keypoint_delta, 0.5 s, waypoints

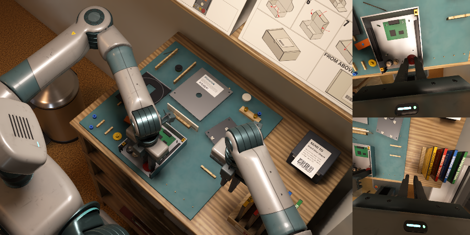R 179 1146 467, 0 100 0, 75 0 -66, 16. L -48 1293 597, 0 100 0, 74 0 -67, 21. Base. Camera 1331, 3 86 51, 100 -3 0

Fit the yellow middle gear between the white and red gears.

R500500500 L421450576 B500500500
